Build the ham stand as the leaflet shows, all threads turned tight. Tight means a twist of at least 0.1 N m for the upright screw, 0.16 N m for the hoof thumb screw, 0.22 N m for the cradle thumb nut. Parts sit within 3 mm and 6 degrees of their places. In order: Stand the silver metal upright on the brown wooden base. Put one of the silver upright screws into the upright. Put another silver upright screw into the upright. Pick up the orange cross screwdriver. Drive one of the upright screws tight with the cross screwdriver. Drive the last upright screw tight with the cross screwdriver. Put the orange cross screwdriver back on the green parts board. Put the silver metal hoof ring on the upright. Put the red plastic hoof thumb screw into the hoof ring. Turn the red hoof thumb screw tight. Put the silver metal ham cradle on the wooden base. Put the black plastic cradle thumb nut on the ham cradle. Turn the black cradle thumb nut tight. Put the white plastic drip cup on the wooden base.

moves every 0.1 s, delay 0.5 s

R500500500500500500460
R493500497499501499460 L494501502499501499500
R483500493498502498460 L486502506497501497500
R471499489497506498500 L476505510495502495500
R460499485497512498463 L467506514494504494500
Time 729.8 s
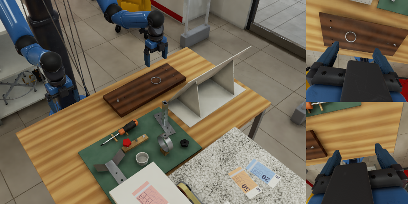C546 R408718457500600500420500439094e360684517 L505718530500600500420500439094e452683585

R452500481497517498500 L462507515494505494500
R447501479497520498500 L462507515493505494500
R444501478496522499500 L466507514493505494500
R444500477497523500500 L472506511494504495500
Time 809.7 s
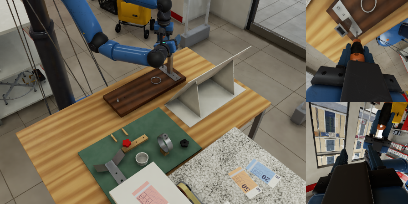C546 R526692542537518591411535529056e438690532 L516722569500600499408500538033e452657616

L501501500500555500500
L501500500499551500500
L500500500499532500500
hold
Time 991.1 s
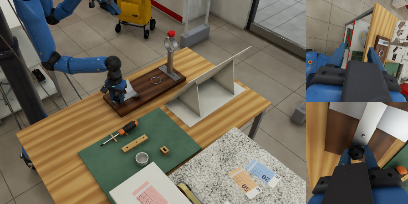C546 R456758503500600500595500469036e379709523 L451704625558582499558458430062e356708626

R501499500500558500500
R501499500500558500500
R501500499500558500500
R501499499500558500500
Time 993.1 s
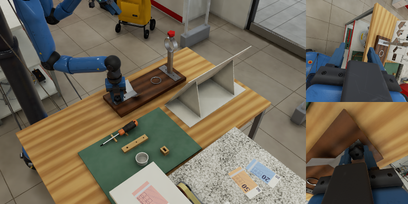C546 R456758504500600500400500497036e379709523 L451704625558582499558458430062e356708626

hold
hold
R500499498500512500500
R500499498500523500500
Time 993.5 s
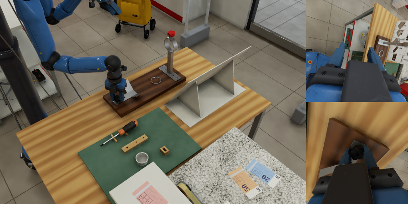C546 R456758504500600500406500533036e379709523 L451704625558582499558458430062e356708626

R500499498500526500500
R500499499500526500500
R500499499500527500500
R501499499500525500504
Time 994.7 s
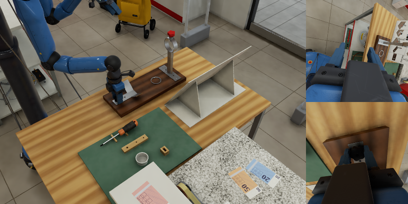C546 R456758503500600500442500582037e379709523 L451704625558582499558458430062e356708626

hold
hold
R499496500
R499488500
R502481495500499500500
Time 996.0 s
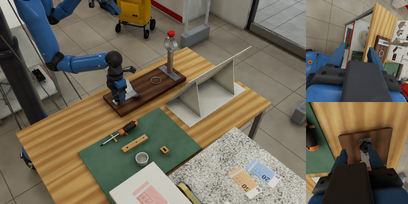C546 R460746491498600497429501570056e389708519 L451704625558582499558458430062e356708626

R522499442493466500500
R523500442492467499500
R524501443492467499500
R523502446493468498500
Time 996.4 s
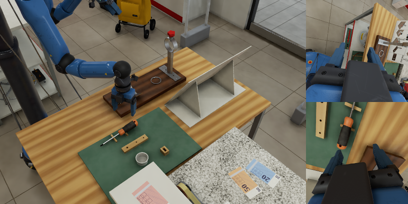C546 R469746465496599487404500527082e402704510 L451704625558582499558458430062e356708626

R521504452494471497500
R518507459495477497500
R514509467497485498500
R510512476498492499500
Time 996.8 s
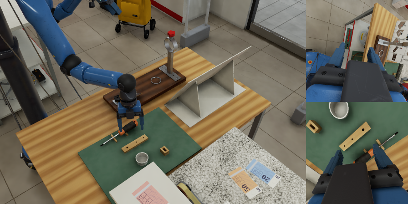C546 R479746439505597477403500476082e411698499 L451704625558582499558458430062e356708626

R507514486499496499500
R504512494
R501506498
hold
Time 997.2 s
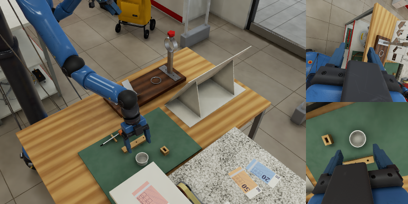C546 R486749420517595475417500444082e417690488 L451704625558582499558458430062e356708626

hold
hold
R500500501
R500501501
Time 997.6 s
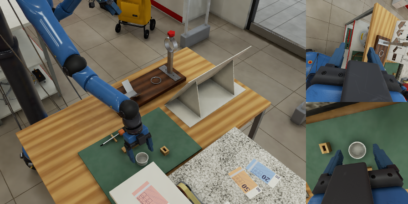C546 R488753416518595475419500441082e419687484 L451704625558582499558458430062e356708626

R501508501
R501514501
R501516501
R501516500
R500513500
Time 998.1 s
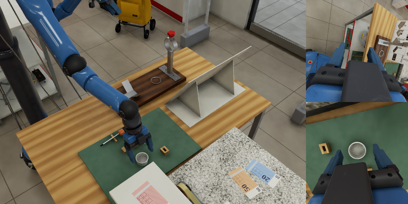C546 R488753416518595475419500441082e419687484 L451704625558582499558458430062e356708626

R500508500
hold
R500500500
R499500500500500500460
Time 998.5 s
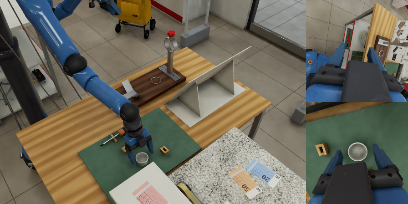C546 R489760416518595475419500441082e421685483 L451704625558582499558458430062e356708626

R499500500500500500460
R500500500500500500460
hold
R500500500500500500460
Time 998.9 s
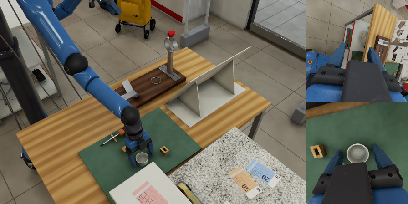C546 R489763416518595475419500441082e421684482 L451704625558582499558458430062e356708626

R499500501500500500460
R499499500500500500460
R500499500500500500490
R500500500500500500490
R500500500500500500490
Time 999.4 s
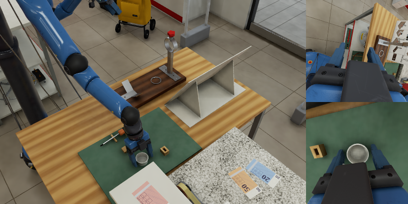C546 R489763416518595475419500441058e421684482 L451704625558582499558458430062e356708626

hold
hold
hold
hold
hold
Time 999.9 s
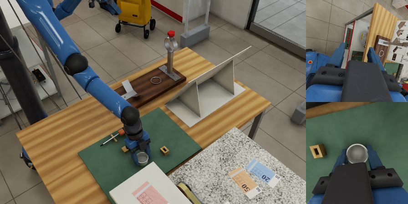C546 R489763416518595475419500441053e421684482 L451704625558582499558458430062e356708626

R500491502
R500482505
R501473512
R503466522
R505467537
R506472551
R507482559500499500500
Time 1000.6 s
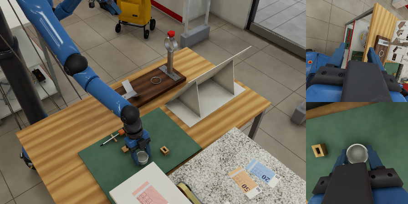C546 R489759417518595475419500441053e420686484 L451704625558582499558458430062e356708626

R508491563
R508498563
R509500563
R509501564
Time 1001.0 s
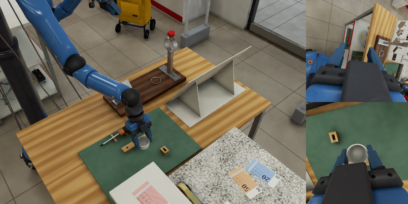C546 R491745433519595474419500441053e416694495 L451704625558582499558459430062e356708626

R508501564
R508500563
R508500564
R508500564501499500500
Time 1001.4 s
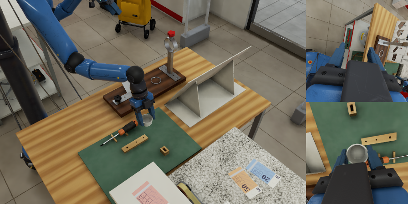C546 R495743461519595474420500440053e412700508 L451704625558582499558458430062e356708626

R507501563
R508501563
R508502562
R507505559500499500500
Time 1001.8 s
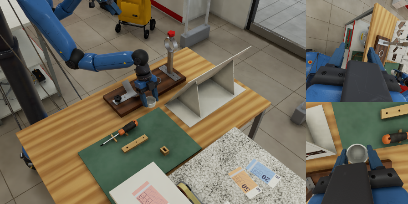C546 R499743489519595474420500441053e411702518 L451704625558582499558458430062e356708626

R507509553
R506513543
R504516532
R502518521
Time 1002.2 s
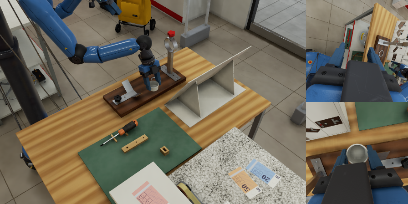C546 R503744517519595475420500440053e413701527 L451704625558582499558458430062e356708626

R501516512
R500509505
hold
hold
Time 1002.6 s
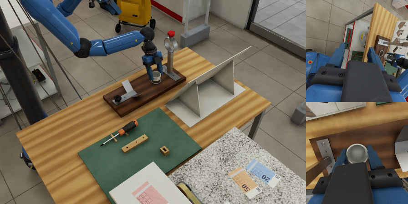C546 R506749537519595474420499439053e417698534 L451704625558582499558458430062e356708626

R500500499
R499502499501500501500
R499504499
R499505500
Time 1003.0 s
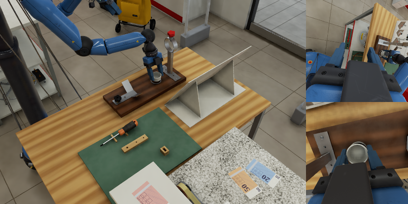C546 R506754541519595475421500439053e418698535 L451704625558582499558458430062e356708626

R499505500
R499505500
R499505500
R500505500
R500503500
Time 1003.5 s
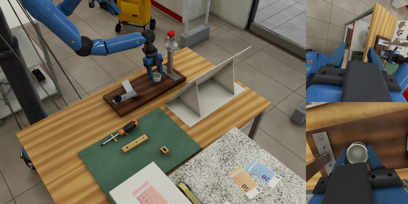C546 R506755540518595476421500439053e418698535 L451704625558582499558458430062e356708626

R500501500
hold
R500501500501500501500
hold
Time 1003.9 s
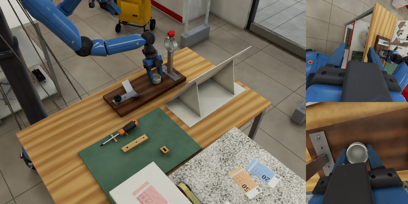C546 R506758540518595476421500439053e418698535 L451704625558582499558458430062e356708626

hold
R500500500500500500521
R500498500
R500491500
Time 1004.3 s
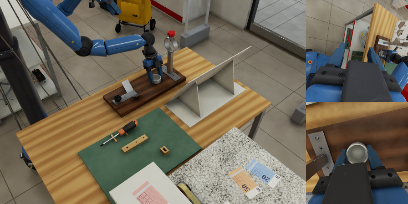C546 R506758540518595476421500439053e418698535 L451704625558582499558458430062e356708626

R499483500
R494476499
R488470498500500499500
R478466497501500497500
R468465496501500496500
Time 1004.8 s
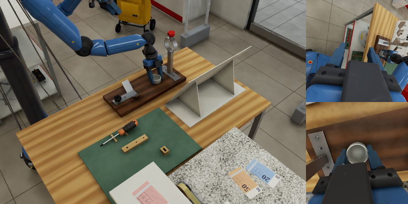C546 R506756540518595476421500439056e418698535 L451704625557582499558458430062e356708626

R464468495501500496500
R466472495501500496500
R471477495501501497500
R476481496500501498500
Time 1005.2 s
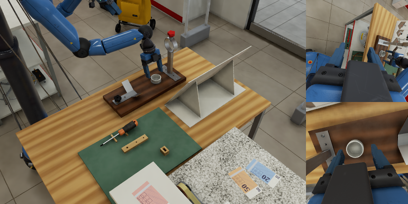C546 R501744540520595477421503439074e412701534 L451704625557582499558458430062e356708626

R481485497
R486489498500500500500
R492494499
hold
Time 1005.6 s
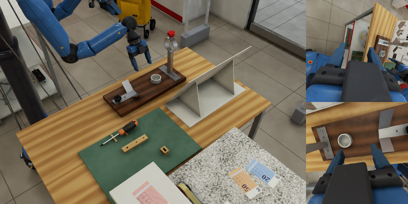C546 R486731538527594479421509439074e399706531 L451704625558582499558458430062e356708626

hold
hold
hold
hold
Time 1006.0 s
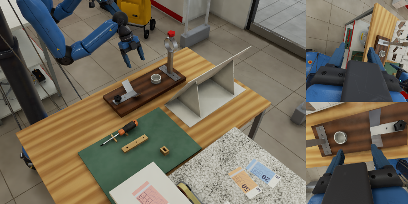C546 R479726537528594479421510440074e395707530 L451704625558582499558458430062e356708626

hold
hold
hold
hold
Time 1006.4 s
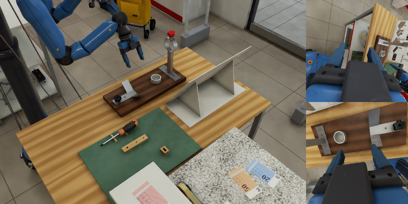C546 R479726537527594479421510440074e395707530 L451704625558582499558458430062e356708626

hold
hold
hold
hold
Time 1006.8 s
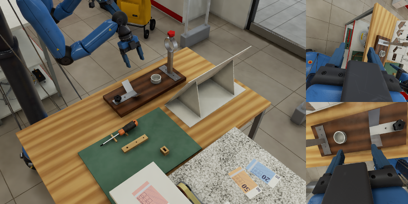C546 R479726537527594479421510440074e395707530 L451704625558582499558458430062e356708626

done
